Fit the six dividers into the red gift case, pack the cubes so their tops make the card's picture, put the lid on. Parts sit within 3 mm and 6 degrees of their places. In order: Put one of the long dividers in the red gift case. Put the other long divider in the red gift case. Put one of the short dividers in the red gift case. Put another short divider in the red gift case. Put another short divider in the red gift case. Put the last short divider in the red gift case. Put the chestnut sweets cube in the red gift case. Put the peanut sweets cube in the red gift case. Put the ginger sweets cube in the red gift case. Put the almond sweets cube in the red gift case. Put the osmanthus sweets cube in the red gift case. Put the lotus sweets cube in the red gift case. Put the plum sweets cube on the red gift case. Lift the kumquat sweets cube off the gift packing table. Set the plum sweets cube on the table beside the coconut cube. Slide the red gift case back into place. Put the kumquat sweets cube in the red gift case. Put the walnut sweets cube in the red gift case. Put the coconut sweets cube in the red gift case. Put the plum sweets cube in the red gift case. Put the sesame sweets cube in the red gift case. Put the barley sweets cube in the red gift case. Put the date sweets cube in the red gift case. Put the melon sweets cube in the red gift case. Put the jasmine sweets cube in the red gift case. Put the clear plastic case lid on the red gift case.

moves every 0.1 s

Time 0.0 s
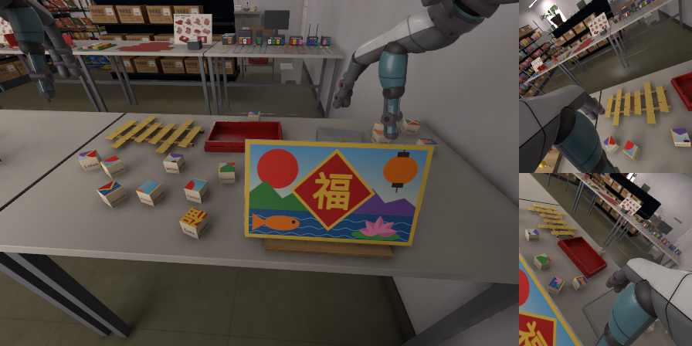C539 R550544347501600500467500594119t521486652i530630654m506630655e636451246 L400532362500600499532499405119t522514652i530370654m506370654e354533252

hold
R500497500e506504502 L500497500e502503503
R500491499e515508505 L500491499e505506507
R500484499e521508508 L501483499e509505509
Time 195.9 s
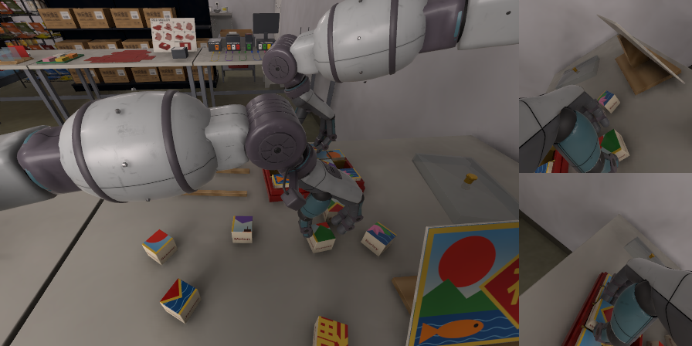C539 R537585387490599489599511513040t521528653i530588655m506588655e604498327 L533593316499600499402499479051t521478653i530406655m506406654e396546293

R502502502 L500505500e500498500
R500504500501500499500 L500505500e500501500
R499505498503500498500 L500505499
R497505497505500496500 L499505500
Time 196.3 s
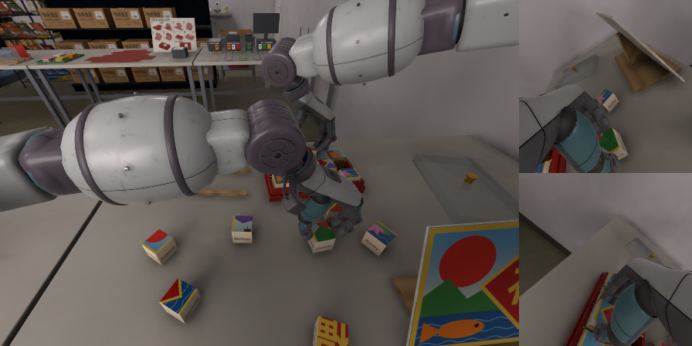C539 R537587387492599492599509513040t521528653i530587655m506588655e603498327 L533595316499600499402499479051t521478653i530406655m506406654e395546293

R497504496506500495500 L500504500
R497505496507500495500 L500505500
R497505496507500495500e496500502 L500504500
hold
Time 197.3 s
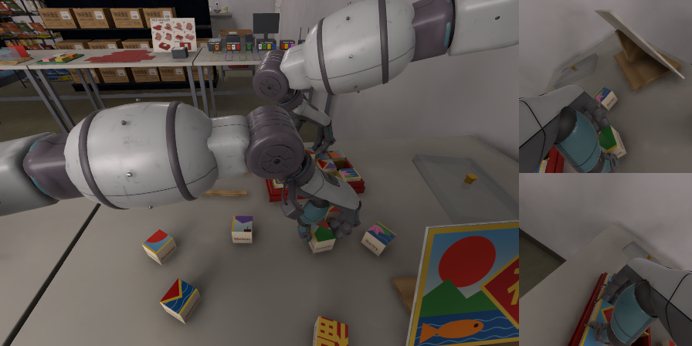C539 R536589386499600501599500514040t521527653i530588655m506588655e600498328 L533597316499600499402499479050t521477653i530407655m506407654e395547293

Rm500501500 Li500505500
Ri500501500m500501500 Lt500496500i500505500m500505500
Rt500499500i500501500m500501500 Lt500501500i500505500m500505500
Ri500502500m500502500 Li500501500m499500500
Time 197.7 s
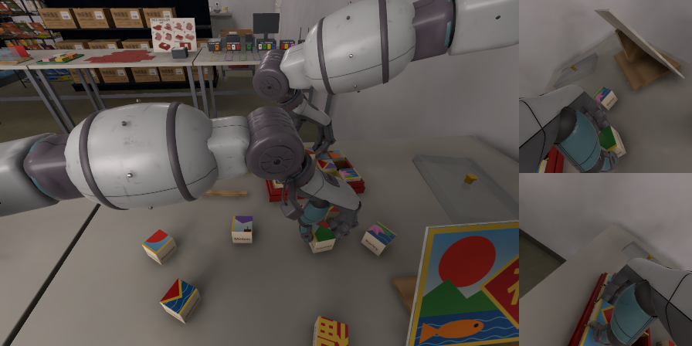C539 R536589386499600501599500514043t521526653i530589655m506589655e601498328 L533597316499600499402499479041t521474653i530413655m506412655e395547293

Rt500495500i500505500m500505500 Lt500496499i500502499
R500498500 L500498500t501490499i500504499m500500499
R500491500t500497500 L500488500t501488498i500506498m501503499
R500483500 L500476501i500506499
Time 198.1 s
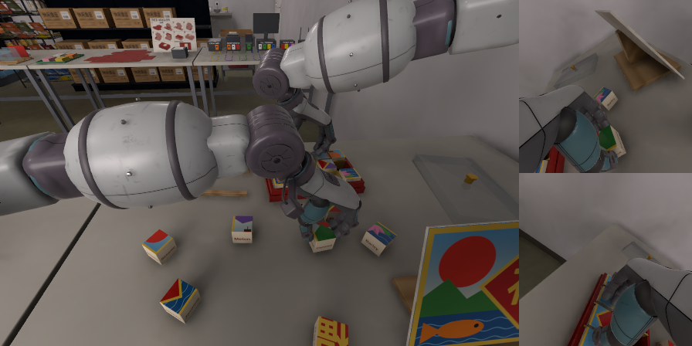C539 R536587386499600501599500514052t521522653i530594655m506594655e601497328 L533596316499600499402499479040t522473653i530413654m506412654e395547293

R500475499 L498463506501501501500i500507499
R501473500 L495458516e502473502
R506484505500494499500 L488468534502502503500m500504499
R512498511500486499500 L482484550502502504500
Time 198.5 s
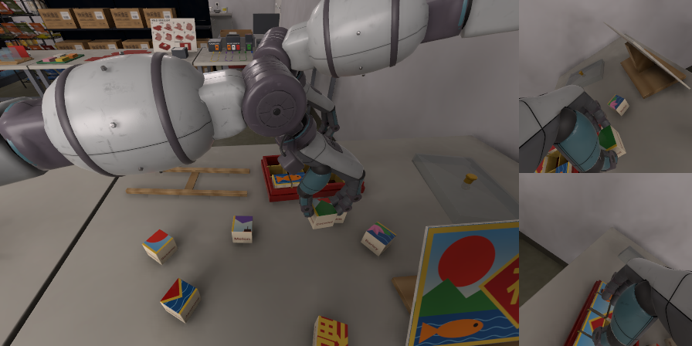C539 R536578387500600501599500516053t521521653i530594655m506594655e602493326 L531581323497600501402498480040t522472653i530413655m506412654e396538294

R520502517499476500500 L479496560502503504500e505498503
R526495522500470500500 L479499562502503504500e507498504
R530490523500467500500 L479499561503503504500e511498506
R530488523501466500500 L480499560504503504500e515498508
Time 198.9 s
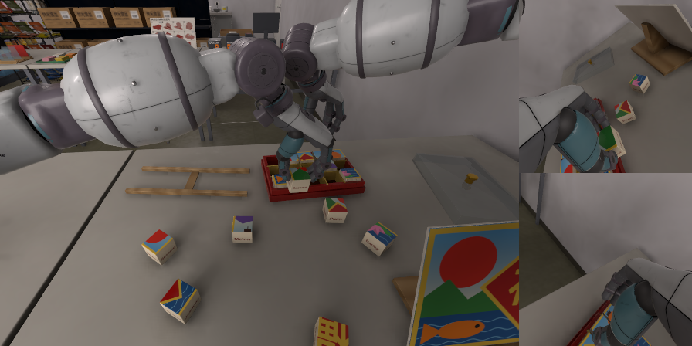C539 R546577395500600500586500552053t521521653i530594655m506594655e615495319 L522580347492600504401493485040t522473653i530413655m506412654e399537295

R530489523500466500500 L479501559504503504500e515499508
R529490524500465500500 L481504553503503504500e516499508
R530490524501465500500 L488512535503502503500
R530489524501466501500 L495517516
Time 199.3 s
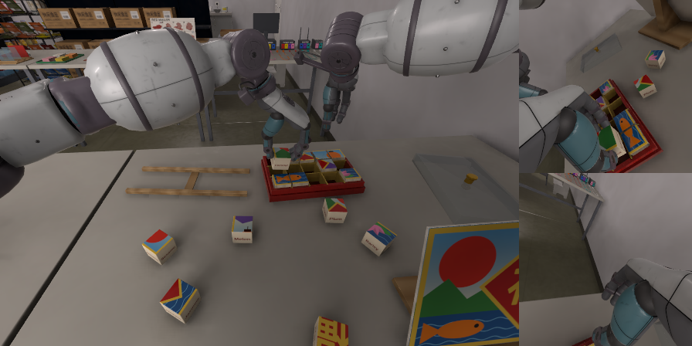C539 R558573404501600499552500586053t521521653i530594655m506594655e632500309 L514582367488599507401489488040t522473653i530413655m506412654e405538298

R530489523501466501500e536524475 L499514503
R529489523501467501500e530525479
R525492521501471501500 L500501500
R520493517501477501500
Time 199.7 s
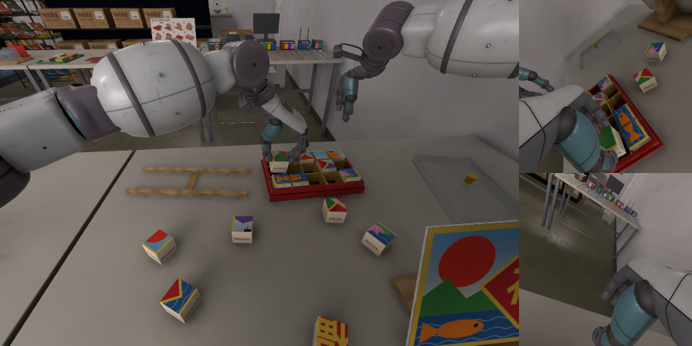C539 R569569413501600499509501600053t521521653i530594655m506594655e643508301 L514586369488599509401489488040t522473653i530413655m506412654e404540299

R511496509501487501500
R504498503
R500500500500500500500
hold
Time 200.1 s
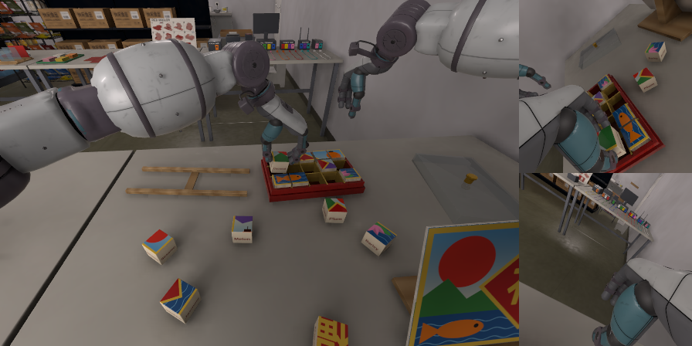C539 R572568415500600500498500600053t521521653i530594655m506594655e645510299 L514586369488599509401489488040t522473653i530413655m506412654e405540298

hold
L500501500500499500500
L499502499
L498504499500499500500
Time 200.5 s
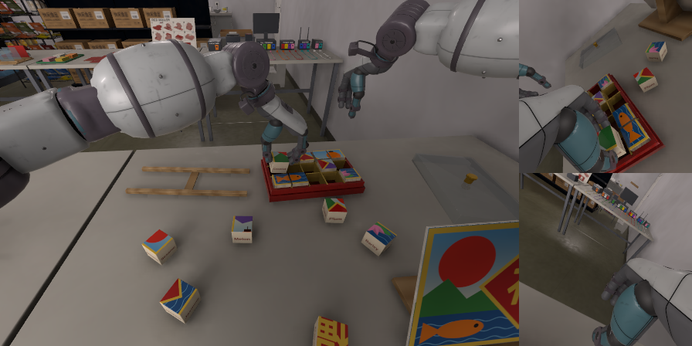C539 R572568415500600500498500600053t521521653i530594655m506594655e645510299 L514586368487599509401489487040t522473653i530413655m506412654e404540298

L499505500
L501504500
L503502498
L503502498499500500500
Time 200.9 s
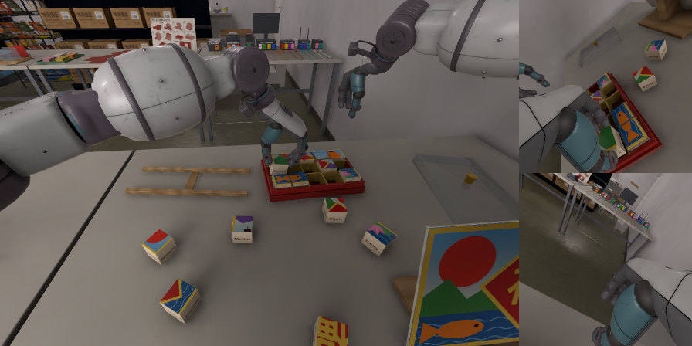C539 R572568415500600500498500600053t521521653i530594655m506594655e645510299 L514588368488599508402489487040t522473653i530413655m506412654e404541298

L501503499
L498505501498499498500
L496506502497499495500t502490499
L495505503496500494500
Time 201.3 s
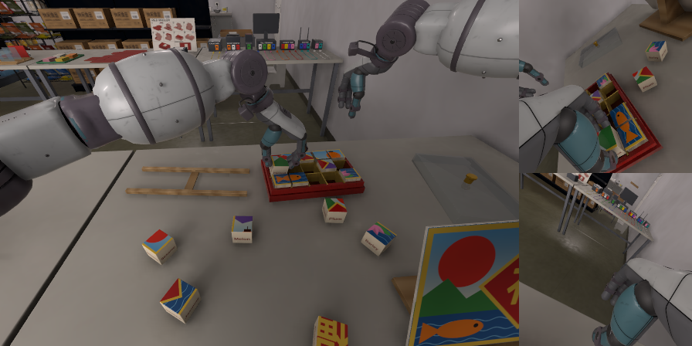C539 R572568415500600500498500600053t521521653i530594655m506594655e645510300 L514589368490599506401491486040t522473653i530413655m506412654e403544298

L496505503495500493500
L497504504495500493500
L498504502
hold
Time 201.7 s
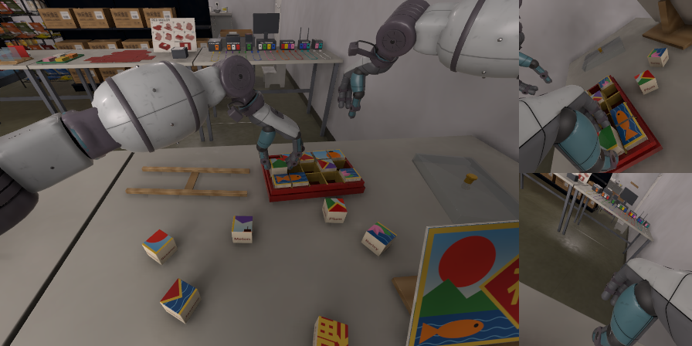C539 R572568415500600500498500600053t521521653i530594655m506594655e645510299 L513591369499600500401499487040t523473653i530413655m506412654e403549297

hold
hold
hold
L499500500499500500500
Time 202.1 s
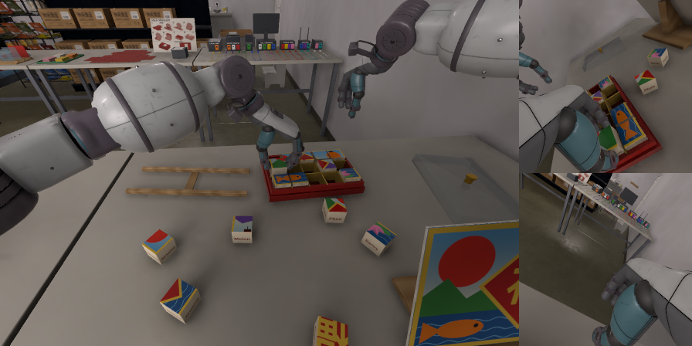C539 R572568415500600500498500600053t521521653i530594655m506594655e645510300 L513591369499600500401499487040t523473653i530413655m506412654e403549297

L499502500t500495499i500504499m500501500
L500504500t499500500i500501500m500501500e500499500
L501506500t500501500i500499500m500499500
L500506500
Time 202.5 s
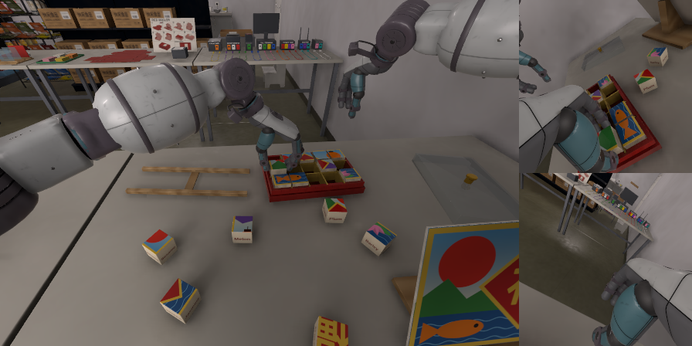C539 R572568415500600500498500600053t521521653i530594655m506594655e645510299 L513592369499600499401499487041t522474653i530413655m506412654e403549297

L500505500t501500500i500499500m500498500
Lt500501500i500499500
Lt500505500i500494500m500495500
hold
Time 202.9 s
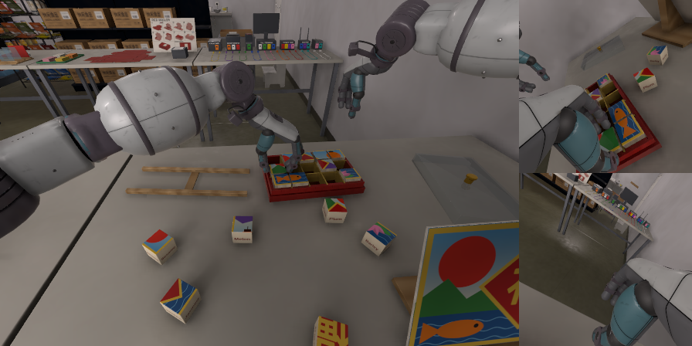C539 R572568416500600500498500600053t521521653i530594655m506594655e645510299 L513594369499600499401499487046t522476653i531410655m506409654e403550297

L500494500t499503500
L500484500t499500500i499499500
L500472500
L500464500e501480502
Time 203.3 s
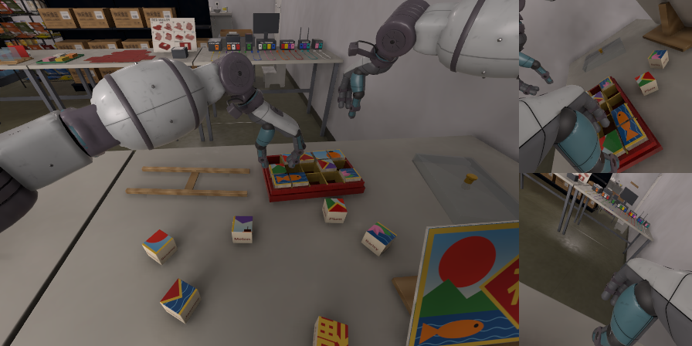C539 R572568415500600500498500600053t521521653i530594655m506594655e645510299 L513588369499600499401499487052t521479653i530406655m506406654e403548297

L504469496e501481502
L511484489500501500500e502489502
L521498478500503500500e504499502
L530503469500505500500e507501503
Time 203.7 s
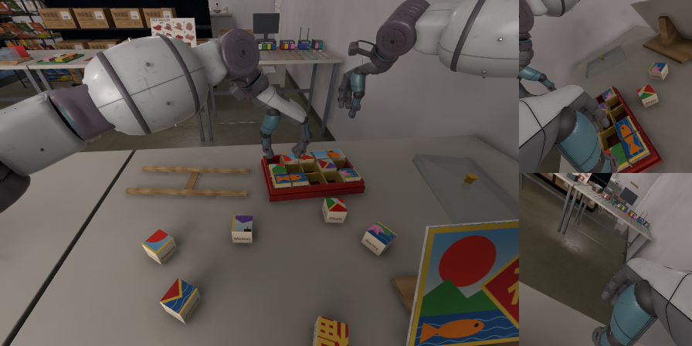C539 R572568415500600500498500600053t521521653i530594655m506594655e645510299 L517580365499600499401499488052t521478653i530406655m506406654e404542298

L538503461500507500500e511501505
L541503457500507500500e513501506
L542503456499507499500e515501507
L542503456499507499500e517501507
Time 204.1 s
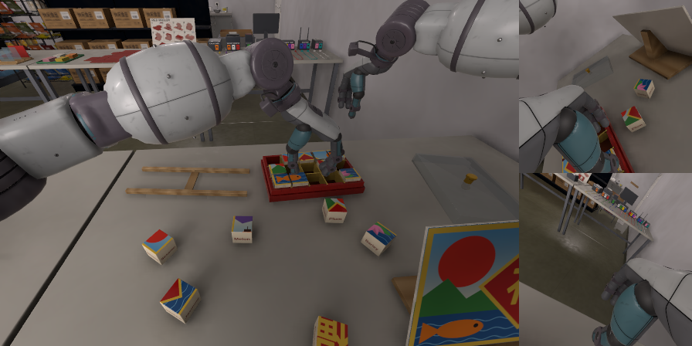C539 R572568416500600500498500600053t521521653i530594655m506594655e645510300 L533581348499600500400499498052t521478653i530406655m506406654e408543300

L538507461499506499500e517503507
L530514469500504499500
L519520480500503500500
L508521491
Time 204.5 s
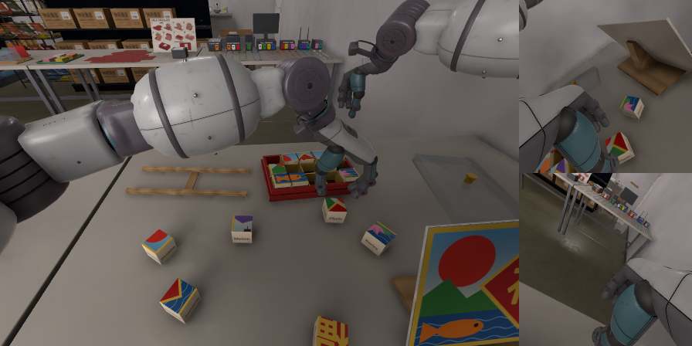C539 R572568415500600500498500600053t521521653i530594655m506594655e645510300 L545586335499600499400499504052t521478653i530406655m506406654e414545302

L502516498
hold
hold
L500500500
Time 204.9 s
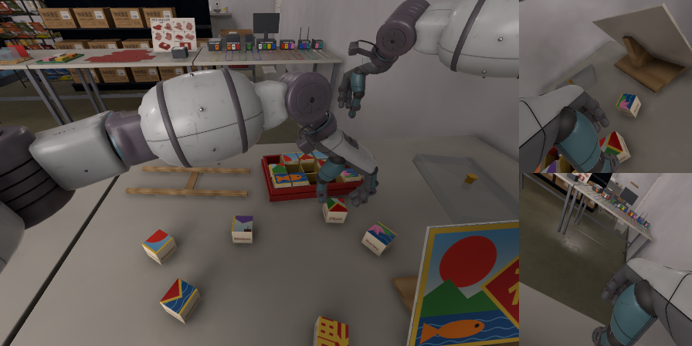C539 R572568415500600500498500600053t521521653i530594655m506594655e645510299 L546590334499600499400499505052t521478653i530406655m506406654e415547302

hold
hold
L500505501
L500510501500501499500
L500513500
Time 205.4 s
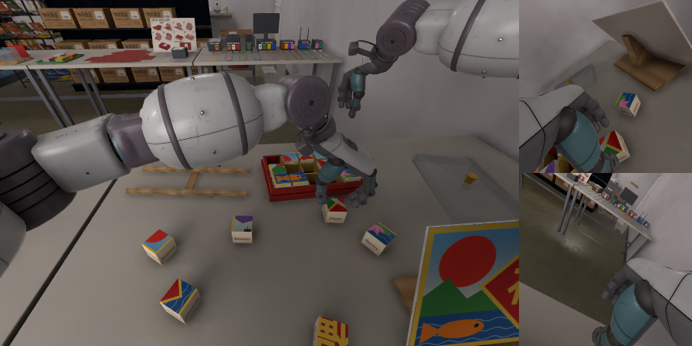C539 R572568415500600500498500600053t521521653i530594655m506594655e645510300 L546592335499600499400499505052t521478653i530406655m506406654e415549302

L500511500
L500510500
L501508500
L500505500
